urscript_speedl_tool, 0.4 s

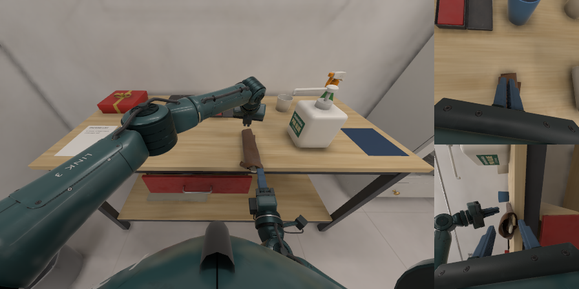R 142 399 280, 7 0 100, 20 98 -2, 46. L 128 349 523, 12 87 48, 97 0 -24, 4. Base. Head 0 42. Camera 1168, 0 67 74, 100 0 0

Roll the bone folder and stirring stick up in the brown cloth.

speedl(in_tool([0.002, -0.006, -0.014, 0.01, -0.04, 0.15]), a=5) # right
rq_move(148) # right
speedl(in_tool([0.004, 0.042, 0.031, -0.02, 0.06, 0.07]), a=5) # left
rq_move(239) # left
set_base([0.000, 0.000, 0.000])
set_head([0.00, 0.00])
